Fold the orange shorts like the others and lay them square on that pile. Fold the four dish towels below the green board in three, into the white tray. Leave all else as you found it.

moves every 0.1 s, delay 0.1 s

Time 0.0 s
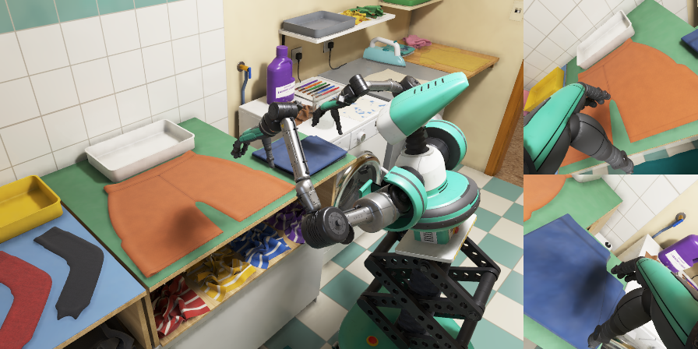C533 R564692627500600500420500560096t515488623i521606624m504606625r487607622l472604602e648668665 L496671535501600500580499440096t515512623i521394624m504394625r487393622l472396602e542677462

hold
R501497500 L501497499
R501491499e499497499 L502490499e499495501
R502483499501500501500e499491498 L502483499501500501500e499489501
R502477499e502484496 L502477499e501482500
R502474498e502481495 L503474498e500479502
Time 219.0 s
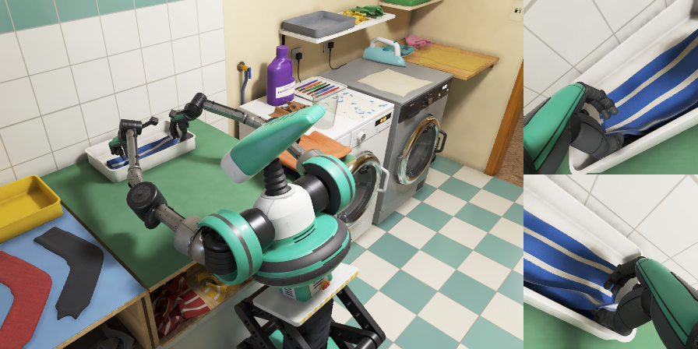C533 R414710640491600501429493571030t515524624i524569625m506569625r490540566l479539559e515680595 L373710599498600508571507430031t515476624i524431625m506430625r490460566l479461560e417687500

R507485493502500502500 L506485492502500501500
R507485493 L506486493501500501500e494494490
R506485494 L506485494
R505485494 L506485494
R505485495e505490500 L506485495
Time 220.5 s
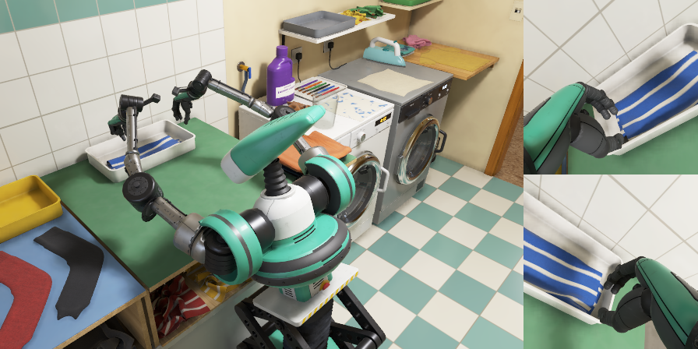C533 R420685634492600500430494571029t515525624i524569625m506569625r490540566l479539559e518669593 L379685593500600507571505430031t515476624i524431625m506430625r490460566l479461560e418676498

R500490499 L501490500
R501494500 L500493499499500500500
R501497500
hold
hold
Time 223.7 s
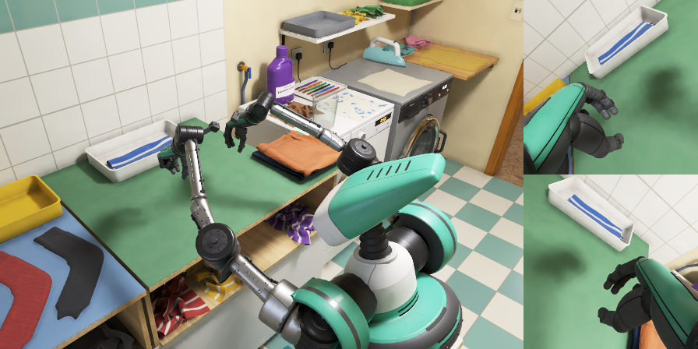C533 R476683574493600499430495571029t515525624i524569625m506569625r490540566l479539559e573667531 L435683533501600506571504429031t515476624i524431625m506430625r490460566l479461560e476673440

hold
hold
hold
L500500500
hold
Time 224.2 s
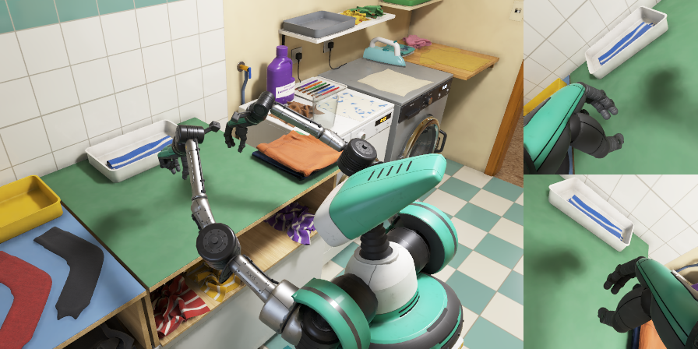C533 R477683574493600500430495571029t515525624i524569625m506569625r490540566l479539559e573667531 L435683532500600507571504429031t515476624i524431625m506430625r490460566l479461560e476673439

R502499497t500496500i500504500m500504500 L502499497t500503500i500496500m500497500
R509500489t500492500i500508500m500508500 L509500490t500507500i500493500m500493500
R516501480i500507500 L517501481i500493500
R523502472499500499500 L525503473499500499500
R527504467 L530505468
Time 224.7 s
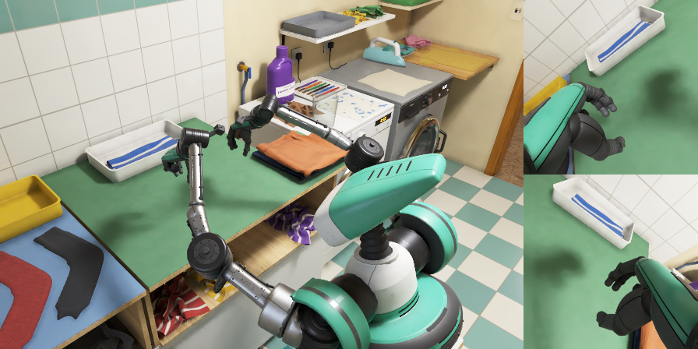C533 R483684566493600500430495571044t515517624i524577625m506577625r490540566l479539559e583668537 L442683525500600506571504430044t515482624i524424625m506424625r490460566l479461560e469678431

R529507466499500499500e533502513 L530508467
R528509467e531501510 L529510468499500498500e486511471
R527511468498499498500 L528512469e489509473
R526514470 L527513470
R525515472 L525515472498500498500
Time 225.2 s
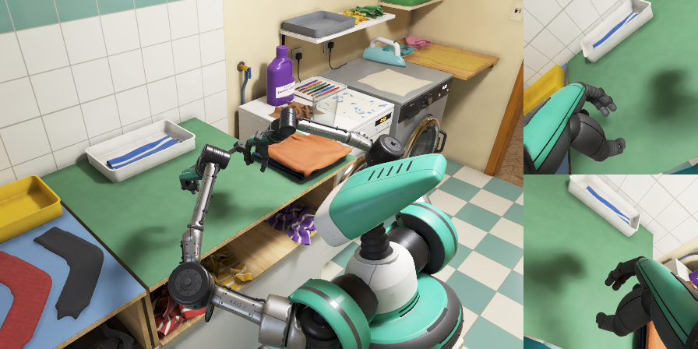C533 R498689549494600499429497571045t515517624i524577625m506577625r490540566l479539559e599670543 L457689508501600506571503430045t515483624i524423625m506423625r490460566l479461560e462685415

R524516474498500498500 L524517474
R523517475 L523517475
R522518476 L522518475
R522521477 L521521476499501499500
R523524478e519506502 L521525476e498509479
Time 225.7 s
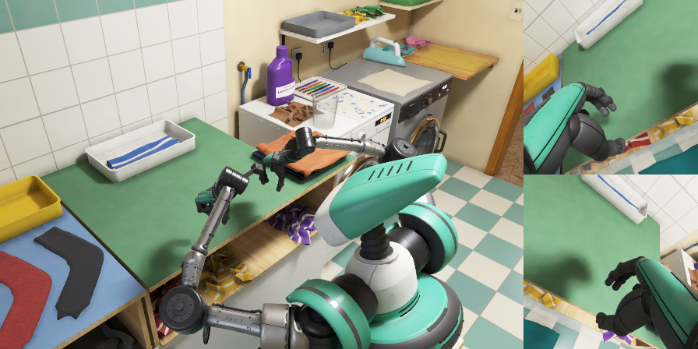C533 R511700535496600497429499571045t515517624i524577625m506577625r490540566l479539559e610675545 L470699494503600505571501429045t515483624i524423625m506423625r490460566l479461560e459691404

R523529480e520507501 L521529477499500499500e498510477
R522532481 L520532478e499513477
R519535484 L517535481e501514479
R515537487 L513537485e501513479
R510538491501500500500 L509538490501500501500
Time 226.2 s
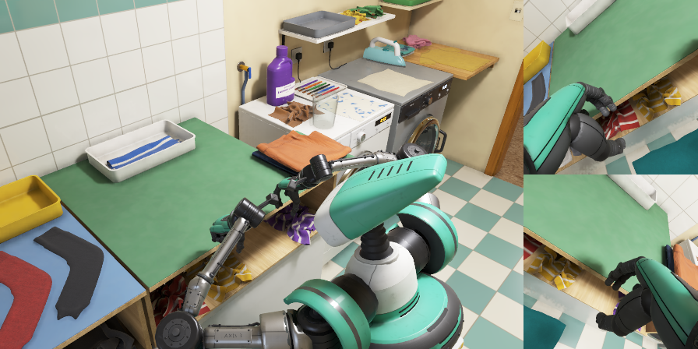C533 R522718526496600497429499570045t515517624i524577625m506577625r490540566l479539559e620680545 L480718483503600504571501429045t515483624i524423625m506423625r490460566l479461560e459698392

R506539495502500502500 L505538494502500502500
R503540498504500503500 L503539497503500503500
R503541498505500504500 L503541498504500504500
R503542497505500504500 L502541498505500504500
R502542498505500505500e501516500 L502541498505500505500
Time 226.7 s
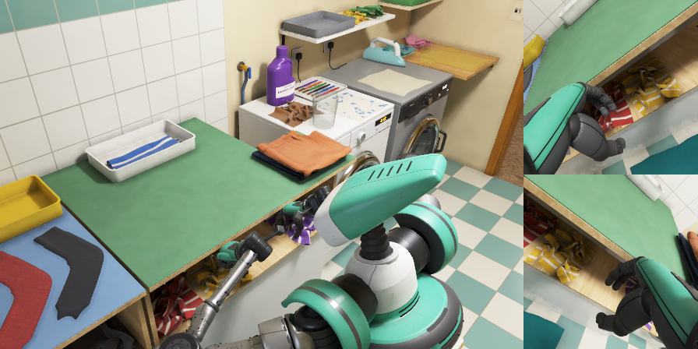C533 R524740524490599504429490570045t515517624i524577625m506577625r490540566l479539559e622690546 L481740482497599511571510430045t515483624i524423625m506423625r490460566l479461560e461707384

R501542500505501505500e501516501 L501541499505500505500
R500542500506500506500e497519500 L501541501506500505500
R497542500506500506500 L500541504507500506500
R494540501507500506500 L499539506507500507500e506517500
R493536502507500506500 L498536507506500506500
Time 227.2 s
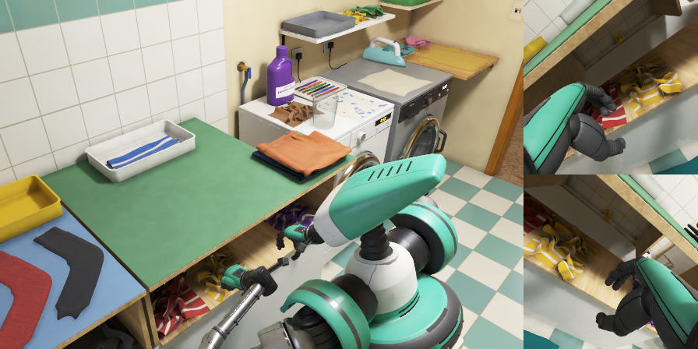C533 R522765524478596515432474568045t515517624i524577625m506577625r490540566l479539559e619701546 L481765484485596522568526432045t515483624i524423625m506423625r490460566l479461560e464716380

R493532502506500506500 L498532508505500505500
R494525502504500505500 L499525507504500504500
R495518502503500503500 L499518505504500503500
R497509501 L499509503
L500502501501500501500
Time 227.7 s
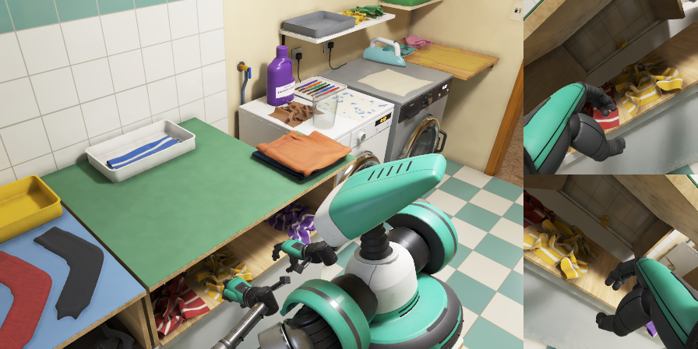C533 R519775525473594521434466567045t515517624i524577625m506577625r490540566l479539559e615709545 L480775486480594528566534433045t515483624i524423625m506423625r490460566l479461560e467723382

L500499500
hold
L499500501499499500500t500497500i500503500m500503500
L494504507497498498500t501495500i500502500m500502500
L488508514495497496500t501488498i500505499m500504499r500500498l500500498
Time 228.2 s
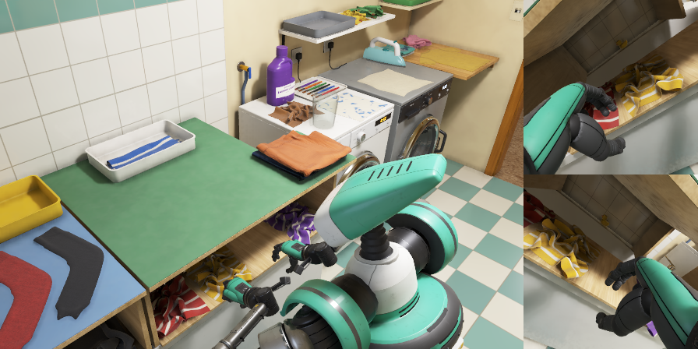C533 R519775525473594521434466567045t515517624i524577625m506577625r490540566l479539559e615709545 L479776488480594526568532434041t515481624i524425625m506425625r490460566l479461560e467724383

L483512520493496495500t500498500i500501500m500501500r500500501l500500499e497501525
L481515524491495495500t500493499i500505500m500504500r500500499l500500499
L479516525491494494500t500505501i500500501m500500501r500500501l500500501
L479516525491494493500
L478515525492495493500i500498500
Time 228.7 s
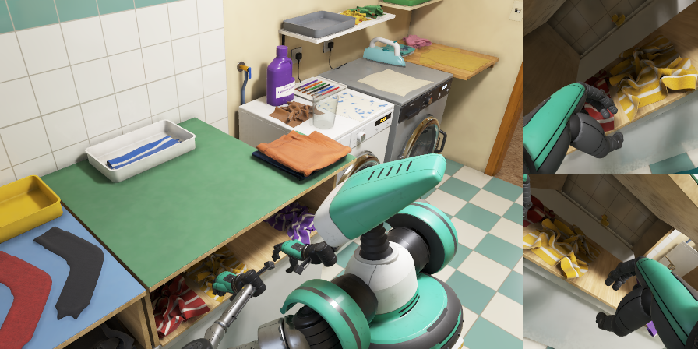C533 R519775525473594521434466567045t515517624i524577625m506577625r490540566l479539559e615709545 L469784500489599509577514437035t515477624i524428626m506427625r490460566l479461559e466726399

L478516525494495493500
L479519523495495493500e505501528
L483521518496496494500
L489518512498498497500
L495515505
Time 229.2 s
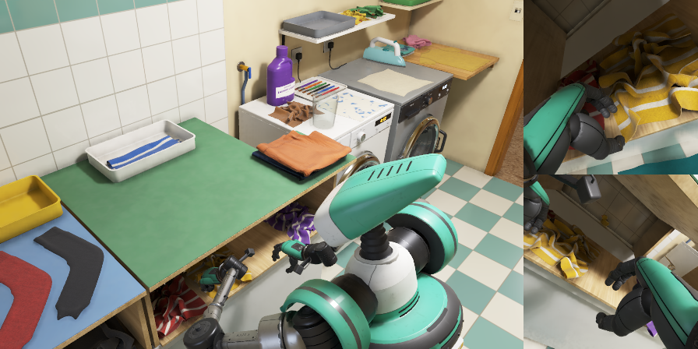C533 R519775525473594521434466567045t515517624i524577625m506577625r490540566l479539559e615709545 L459795510501600499582499443038t515479624i524427625m506427626r490460566l479461559e470728413

L498508501
hold
hold
L501500500
L501503501
L502505502
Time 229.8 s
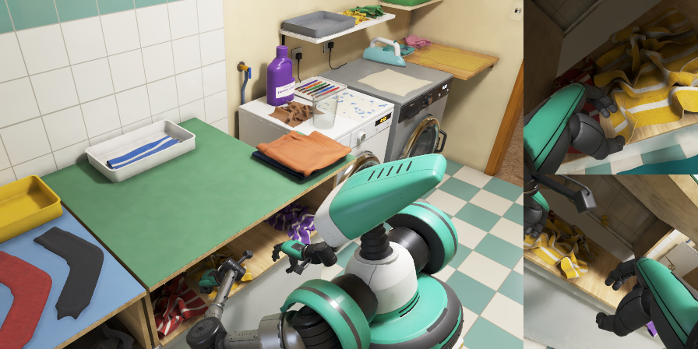C533 R519775525473594521434466567045t515517624i524577625m506577625r490540566l479539559e615709545 L459797511500600500582499442038t515479624i524427625m506427626r490460566l479461559e471729414

hold
hold
L500500500
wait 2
L500501500
L500502500
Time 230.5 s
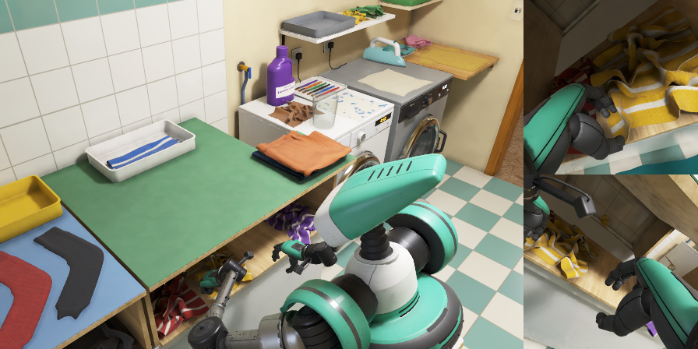C533 R519775525473594521434466567045t515517624i524577625m506577625r490540566l479539559e615709545 L459799511500600500582499442038t515479624i524427625m506427626r490460566l479461559e471729414

L500502499
L500502499
L500503500
L500503500
L500503499m500499500
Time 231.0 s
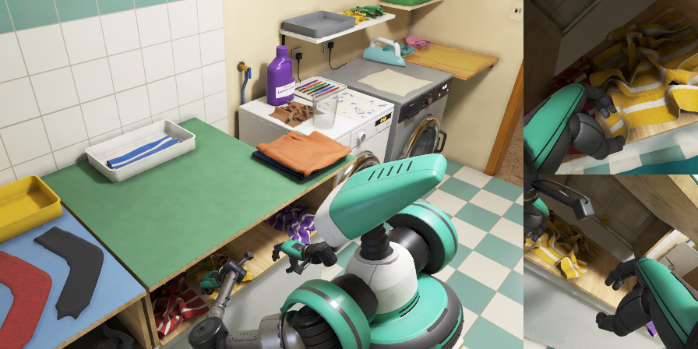C533 R519775525473594521434466567045t515517624i524577625m506577625r490540566l479539559e615709545 L459799511500600500582500443037t515480624i524427625m506428625r490460566l479461559e471730414

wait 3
Lt499500500m500498501
hold
hold
Lt500495500i500504500m500504500
hold
Li500505500m500504500
Lt500495500i500505500m500504500
Li500505500m500504500
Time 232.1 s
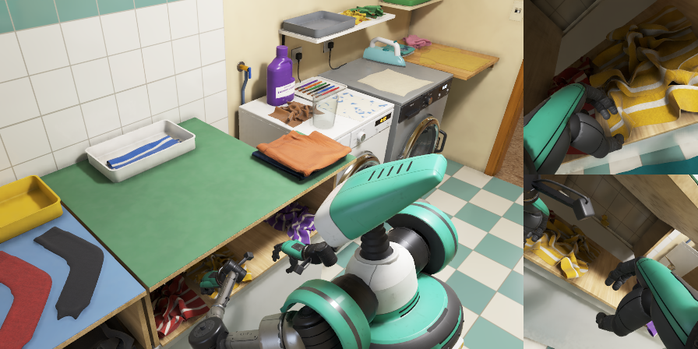C533 R519775525473594521434466567045t515517624i524577625m506577625r490540566l479539559e615709545 L459799511500600500582500443029t515476624i524431625m506432625r490460566l479461559e471730414

Lt500495500i500505500m500504500
Lt500495500i500505500m500504500
Lt500495500i500505500m500504501
Lt500495500i500505500m500504501
Lt500495500i500505500m500504500
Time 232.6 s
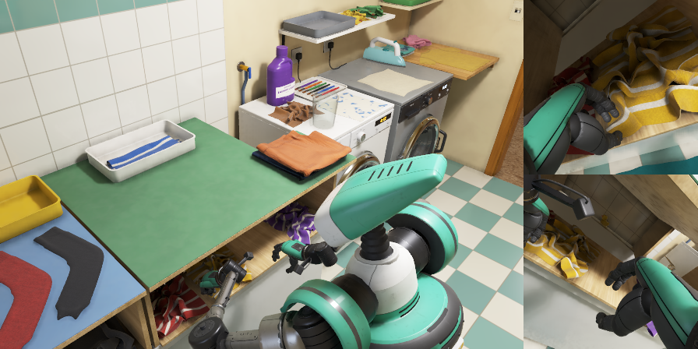C533 R519775525473594521434466567045t515517624i524577625m506577625r490540566l479539559e615709545 L459799511500600500582500443017t515470625i524438625m506437625r490460566l479461559e471730414

Lt500495500i500505500m500505500
Lt500495500i500505500m500505500
Lt501495500i500506500m500505500
Lt501494500i500506500m500505500
Lt501494500i500506500m500505500
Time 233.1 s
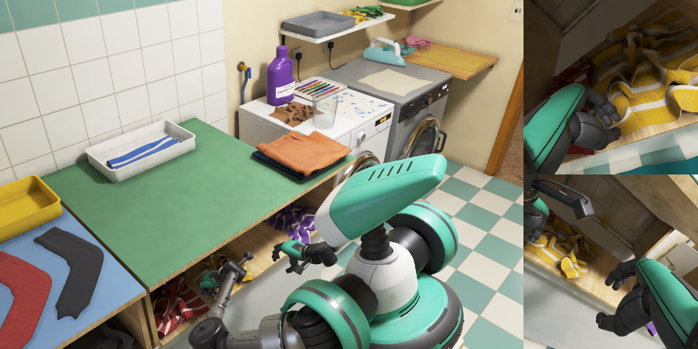C533 R519775525473594521434466567045t515517624i524577625m506577625r490540566l479539559e615709545 L459799511500600500582500443004t515464625i524446626m506444625r490460566l479461559e471730414

Lt500493499i500506499m500505500
Lt500491499i500506499m500506500
L500503499t500495499m500506500
Lt501490497i498504498m499503498
Lt502481494i497507497m499507496r500500498l500500498
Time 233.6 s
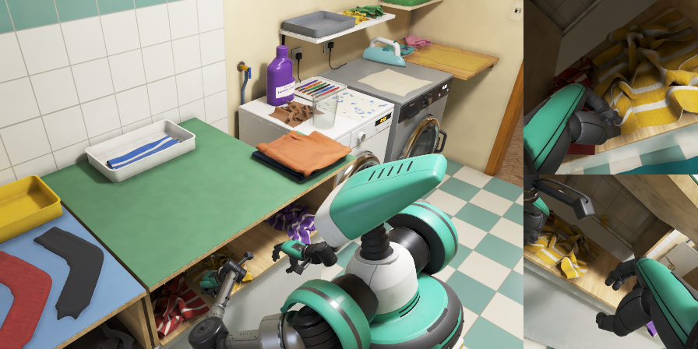C533 R519775525473594521434466567045t515517624i524577625m506577625r490540566l479539559e615709545 L459799511500600500582500442000t514463626i525452625m507449626r490460566l479461559e471730414

L501503499t503473490i496510496m499510494r500500497l501500497
Lt504472490i496510496
Lr500500497l501499497
Lr500500497
L500503500t504474490i498512495l500500498
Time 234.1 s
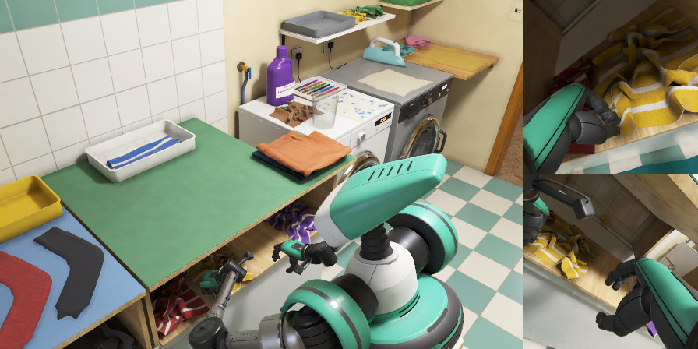C533 R519775525473594521434466567045t515517624i524577625m506577625r490540566l479539559e615709545 L459799511500600500582500442000t513461626i522451625m508449626r490460562l479460556e471730414

Lr500500497l500500498
Ll500500498
Lr500499497l500499498
Ll500499498
hold
Lr500499499l500499499
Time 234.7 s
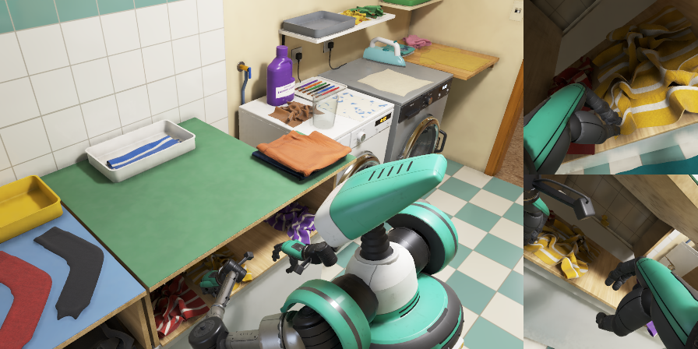C533 R519775525473594521434466567045t515517624i524577625m506577625r490540566l479539559e615709545 L459799511500600500582500443000t514461626i525452625m509449626r490459557l478458551e471730414

Ll500499499
Lr499499499
L500497499r499499499
L500491496
L499484492501501501500m496511494r500499499
L499479486502503502500r500499499
L497479481502505503500
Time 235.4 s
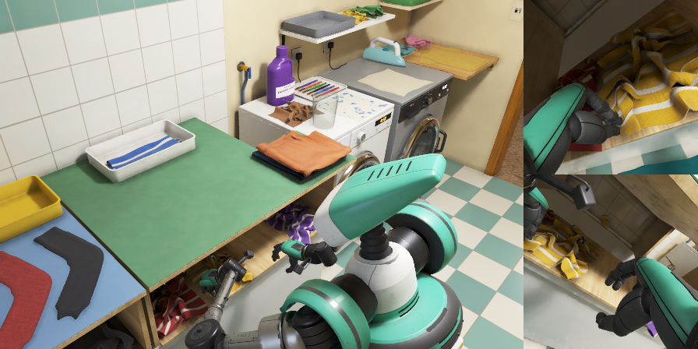C533 R519775525473594521434466567045t515517624i524577625m506577625r490540566l479539559e615709545 L459793508499600501581502441000t513461626i524453625m505449626r490458556l478458551e469728409

L494482476502505503500
L492487473502505502500
L492491471502505502500e493487467
L493494474501504502500
L495496481501503501500
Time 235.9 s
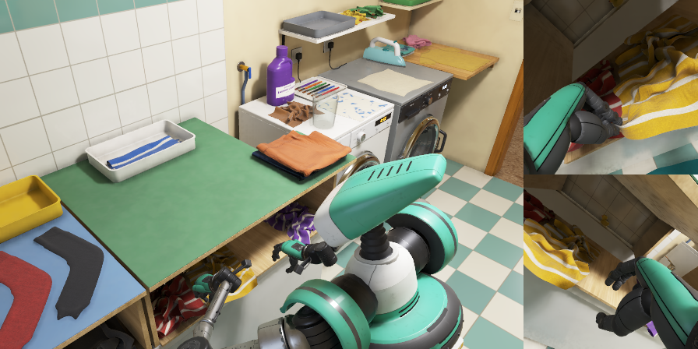C533 R519775525473594521434466567045t515517624i524577625m506577625r490540566l479539559e615709545 L455786494494600505575508434000t513461626i524453625m504450625r490457556l478458551e465722392

L497499489
L498500495
hold
hold
hold
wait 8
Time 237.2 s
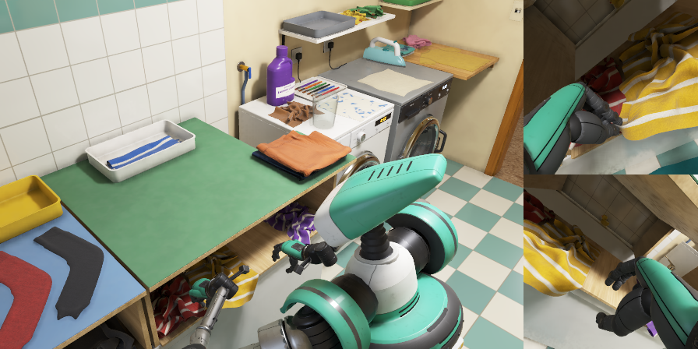C533 R519775525473594521434466567045t515517624i524577625m506577625r490540566l479539559e615709545 L454786491494600506574508433000t513461626i524453625m504450625r490457556l478458551e464721389

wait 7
R493504502499500499500t500499500i500501500m500501500
R485509505498500497500t500497500i500502500m500502500
R479512508497500495500
R476514509496500494500t500498500i500502500
R474514510496500494500
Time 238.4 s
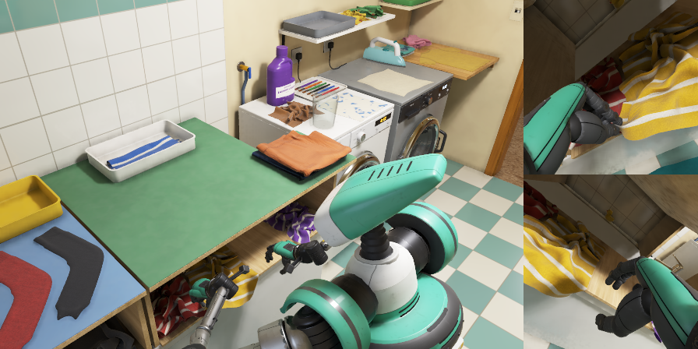C533 R510780528479596517431474568049t515514624i524579625m506579625r490540566l479539559e607710545 L454786491494600505574508433000t513461626i524453625m504450625r490457556l478458551e464721389

R473514511496500494500e472500498
R473513512496501494500e472499497
R473512513496501494500e474501495
R473510513496500495500e475501494
R473509513496500496500e475501493
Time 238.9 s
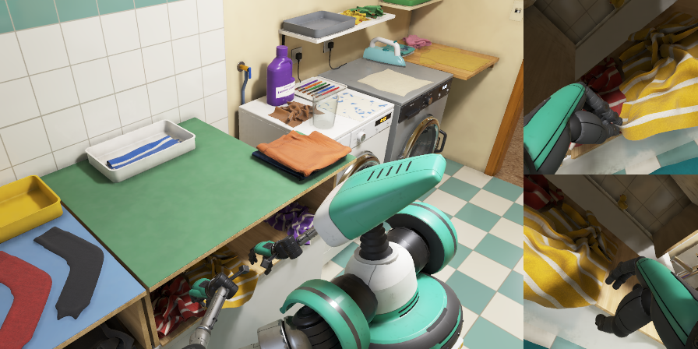C533 R496788535491599509430487570050t515514624i524579625m506579625r490540566l479539559e592710543 L454786491494600506574508433000t513461626i524453625m504450625r490457556l478458551e464721389

R473509515496500496500e475502491
R473510515495500496500e475502490
R477511513496500496500
R482511511497500497500
R487511509498500498500
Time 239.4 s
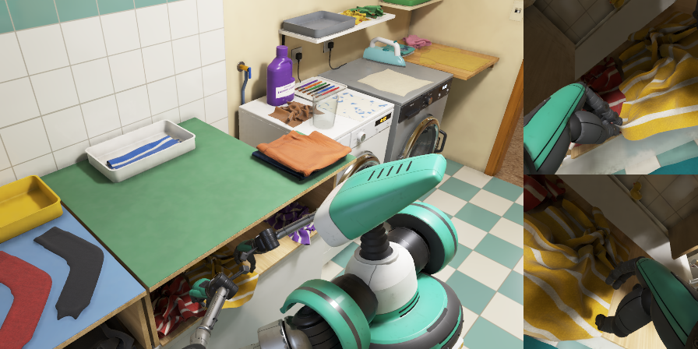C533 R483794542499600501429499570050t515514624i524579625m506579625r490540566l479539559e579712537 L454786491494600505574508433000t513461626i524453625m504450625r490457556l478458551e464721389

R491510507499500499500
R495506503
R499501501
hold
hold
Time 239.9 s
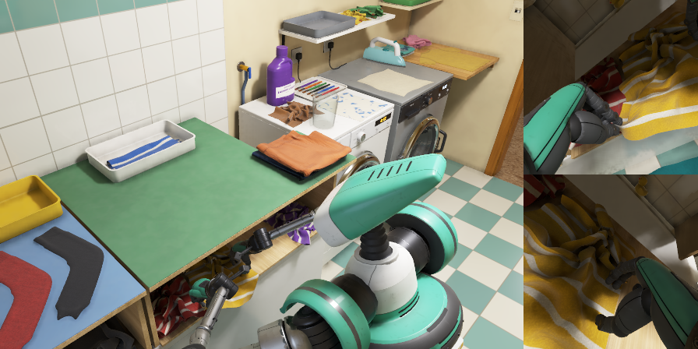C533 R480797544500600500429500570050t515514624i524579625m506579625r490540566l479539559e577714535 L454786491494600506574508433000t513461626i524453625m504450625r490457556l478458551e464721389

hold
R500501500
R501503500
R501505500
R501504501
hold
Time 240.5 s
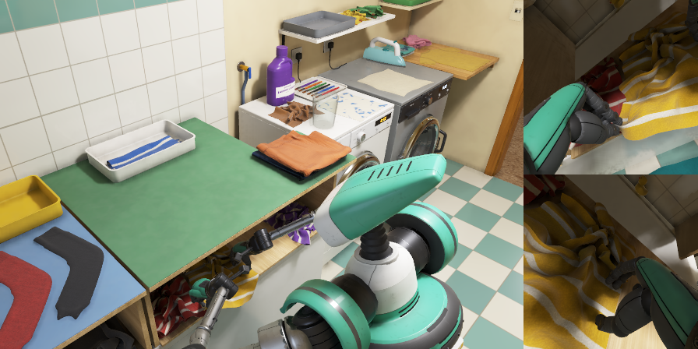C533 R480798544500600500429500570050t515514624i524579625m506579625r490540566l479539559e577715535 L454786491494600505574508433000t513461626i524453625m504450625r490457556l478458551e464721389

hold
hold
R501502500
R501503500
R501504500
hold
Rm500501501
hold
Rt501501501
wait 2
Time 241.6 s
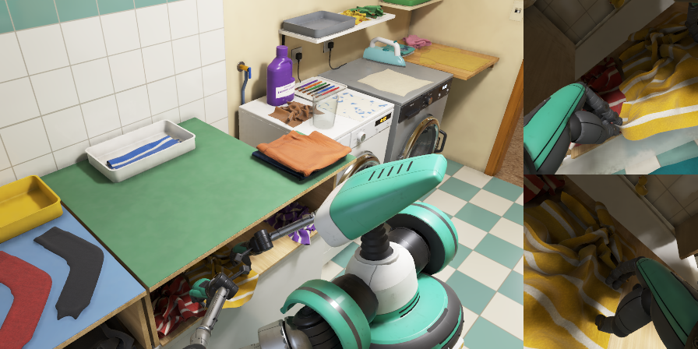C533 R480798544500600500429500570050t515514625i524579625m506579625r490540566l479539559e577715535 L454786491494600506574508433000t513461626i524453625m504450625r490457556l478458551e464721389

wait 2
Rt500506500i500495500m500495500
R501504500t500511500i500489500m500489500
Rt500512500i500488500m500488500
R501503501t501512499i500488500m500488500
Rt501512499i500495500m500495500
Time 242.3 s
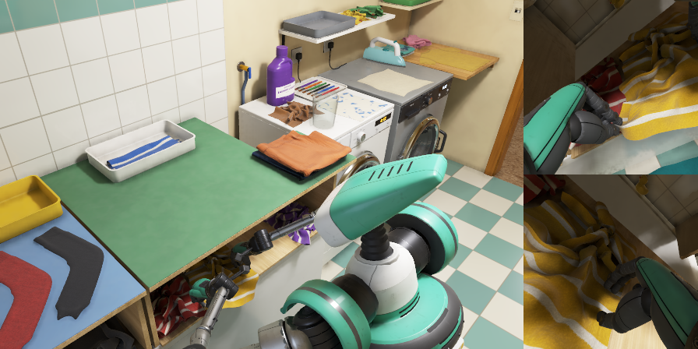C533 R481798544500600500429500570029t514522625i524567625m506567625r490540566l479539559e577715535 L454786491494600506574508433000t513461626i524453625m504450625r490457556l478458551e464721389

Rt501506499i500495500m500495500
Rt500504500
Rt500499500i500499500m500499500
Rt501507499i499496499m500497499r500500499l500500499
Rt501515496i499492498m500493497r500500497l500500498
Rt502520494i499490497m499491496l501500497
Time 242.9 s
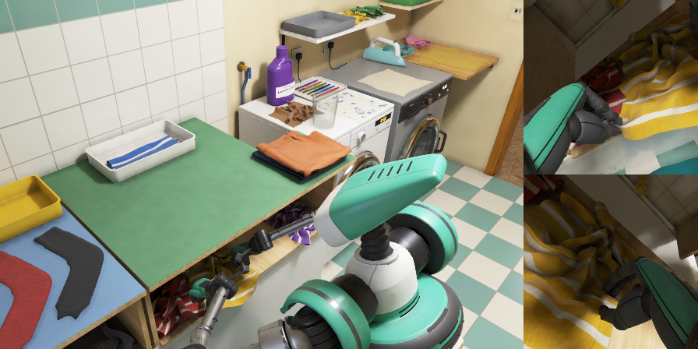C533 R480798544500600500429500570016t515530624i523562625m506562625r490540566l479539559e577715535 L454786491494600506574508433000t513461626i524453625m504450625r490457556l478458551e464721389

R500503500m499492497r500500497
Rt501506498m500496499r500500497l501501497
R501503499t500502500i500499500m500499501r500500497
Rt500499501i500500501m500501501r500500497l500500498
Rt500498501m500501501r500500497l500500498
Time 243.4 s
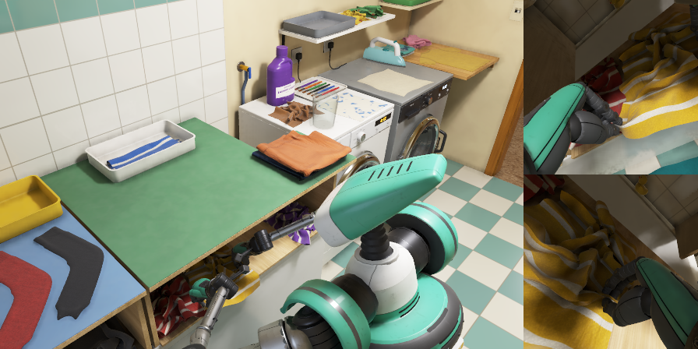C533 R480799544499600500429499570001t516540622i523556624m506556623r490540561l479540555e577715535 L454786491494600506574508433000t513461626i524453625m504450625r490457556l478458551e464721389

Rt499497501r500501498l500501498
Rt499497501i500501501l500501499
Rt499497501m500501501r500502501l500500501
Rt500497501i501502501r500501502l500500502
Rt500497501r500500503l500499503
Rt500497501
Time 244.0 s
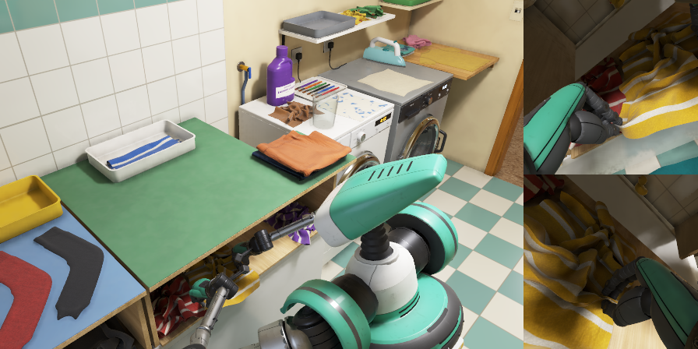C533 R480799544499600500429499570003t515538623i523555624m506557624r490542560l479540554e577715535 L454786491494600506574508433000t513461626i524453625m504450625r490457556l478458551e464721389

Rr500499502l500499502
Rt500497501l500500502
Rr500500502
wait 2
Rt500501500i500500501m500499500
R501503499t501508498i499497499m500496499r499500499l501500499
Rt501514495i499494498m500492497r499500497l501501498
Rt502515494i499493497
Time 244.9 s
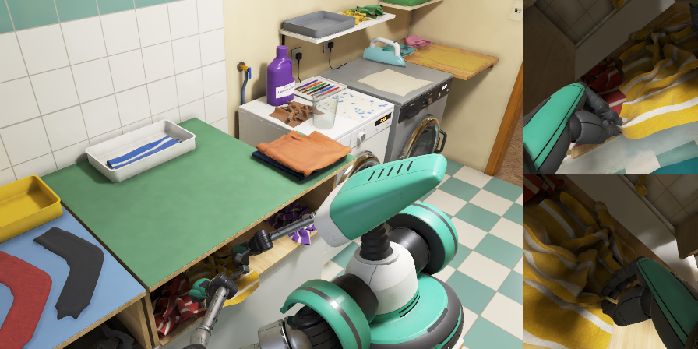C533 R480799544499600500429499570001t516539623i523555624m506555624r490541563l479540557e577715535 L454786491494600506574508433000t513461626i524453625m504450625r490457556l478458551e464721389

Rm499493497r500500497l500500498
Rt502514495r500500497l500500498
Rl500500498
Rt502515495i498493498r500501497l500501498
Rm500493497l500501498
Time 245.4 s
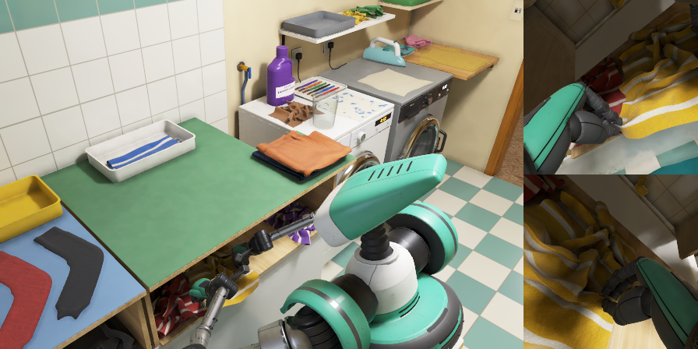C533 R480799544499600500429499570000t515540623i523554624m505554624r490541559l478540553e577715535 L454786491494600506574508433000t513461626i524453625m504450625r490457556l478458551e464721389

Rr500501498l500501498
Rt502516494i499492497r500501498l500501498
R502502501i499491497m500492497 L503501500
R505500503500501499500r500501499 L507503499
R509497505m500492496 L512506499
R511495506t502517493 L516508498
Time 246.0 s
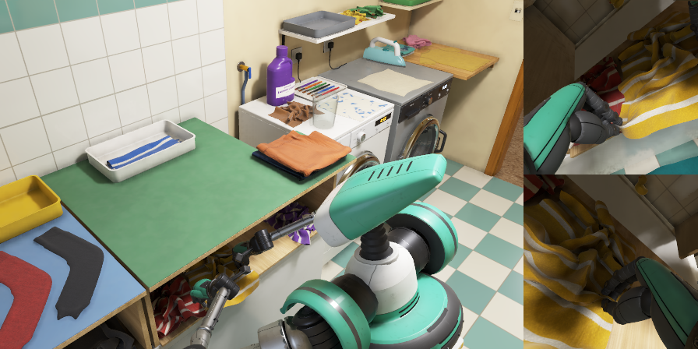C533 R482798545500600500429500571000t515539623i524554625m506553625r490542556l478542551e578715536 L456787491494600506574508433000t513461626i524453625m504450625r490457556l478458551e465722389

R511495507499500499500m499492496 L518510497
R512497506 L518512497
R512498507 L517513497
R512499506 L516514497
R511500505 L513513497
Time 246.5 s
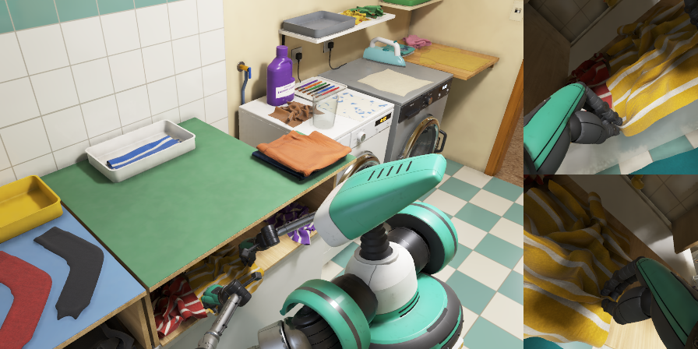C533 R488797549501600499430501571000t515540623i524554625m506553624r490543556l478542551e585713539 L465793489494600505574508433000t513461626i524453625m504450625r490457556l478458551e467726389

R508500504 L509510498
R504500502 L505506499
hold
R501500500
hold
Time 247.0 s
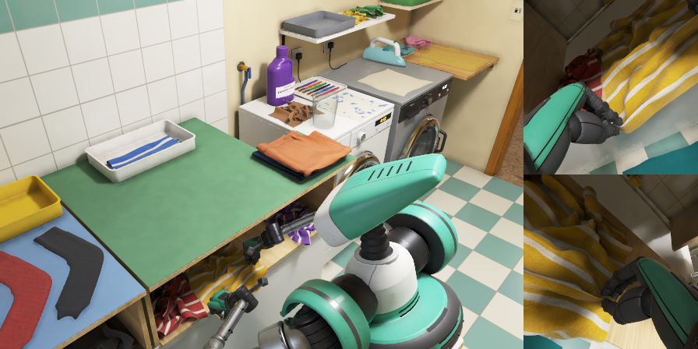C533 R491797550501600499430501571000t515540623i524554625m506553624r490543556l478542551e587713540 L469797488494600505574508433000t513461626i524453625m504450625r490457556l478458551e468728390

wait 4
L501500500
hold
hold
Li496510496
Lt504482494i498503499m502504497r500500501l500501501
Lt503503499i501485503m502489500r500503503l501501504
Lt502521499i500474502m502479500r500502506l501502507
Lt501526499i500472500m501475500r500502509l500502505
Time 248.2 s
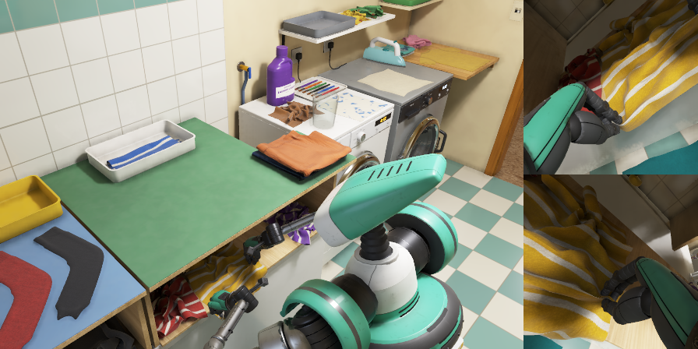C533 R491797550501600499430501571000t515540623i524554625m506553624r490543556l478542551e587713540 L469797488494600505574508433007t515463625i525441628m505441625r490460559l479460554e468728390

Lt500523499m501480500l500501502
Lt500510499i499490498m501490500l500500502
Lm500497500
hold
Ll501500501
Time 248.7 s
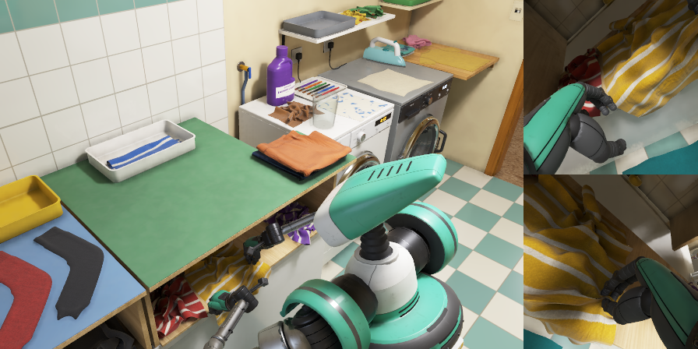C533 R491797550501600499430501571000t515540623i524554625m506553624r490543556l478542551e587713540 L469797488494600505574508433048t515485624i524422626m506422625r490460566l478460558e468728390

hold
hold
Ll500501501
hold
Ll500500501
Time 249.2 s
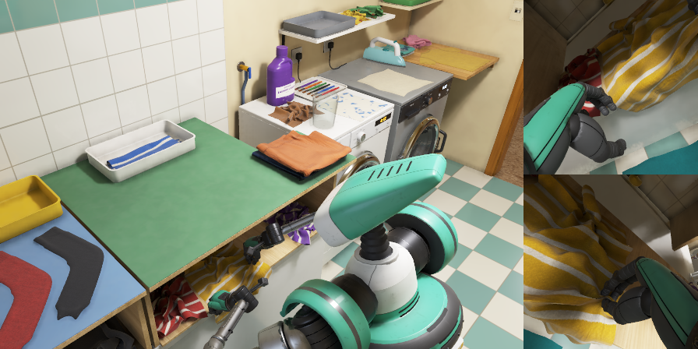C533 R491797550501600499430501571000t515540623i524554625m506553624r490543556l478542551e587713540 L469797488494600505574508433049t515485624i524422626m506422625r490460566l479461559e468728390

hold
hold
hold
L500491500e497494501
L499484502
